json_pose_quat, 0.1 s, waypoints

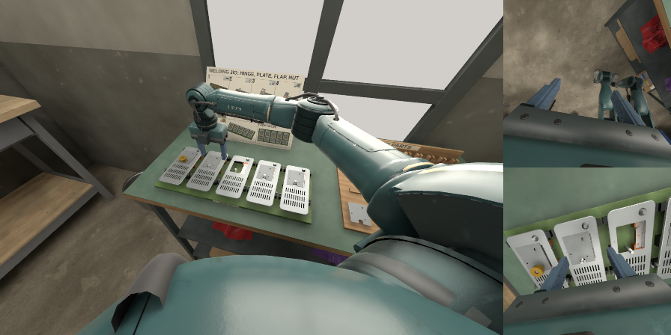R 576 -105 79, 0 0 -100, -65 -76 0, 71. L 309 331 208, 0 0 -100, -5 -100 0, 94. Base. Head -25 46. Camera 102 -34 482, 63 -30 -72, -43 -91 0
{"right": {"position": [0.576, -0.105, 0.079], "rotation": [0.001, 0.938, -0.346, 0.003], "gripper": 0.071}, "left": {"position": [0.309, 0.331, 0.208], "rotation": [0.002, 1.000, -0.025, -0.001], "gripper": 0.094}, "base": [0.000, 0.000, 0.000], "head": [-0.439, 0.799]}

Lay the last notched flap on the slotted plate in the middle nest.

{"right": {"position": [0.557, -0.122, 0.087], "rotation": [0.001, 0.938, -0.346, 0.002], "gripper": 0.072}, "left": {"rotation": [0.002, 1.000, -0.031, -0.001], "gripper": 0.095}, "head": [-0.435, 0.800]}
